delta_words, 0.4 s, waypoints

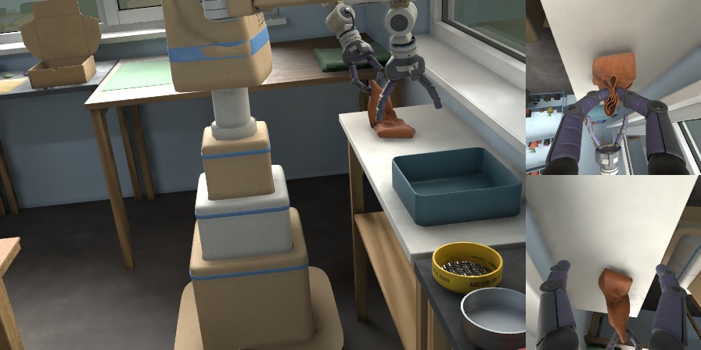R 313 480 1436, 9 99 14, -99 10 -5, 126, tips 0 -74 147, 0 74 147. L 268 485 1671, 30 77 -56, 94 -15 31, 2, tips 0 10 143, 0 -9 144. Base. Camera 922, -4 40 92, 99 10 0

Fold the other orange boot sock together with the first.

R near 1t500500500i500500500 L right 27 down 17 near 82 tipaway 14 cw 6 tipleft 1 close 2t500481490i500529483 B500500500
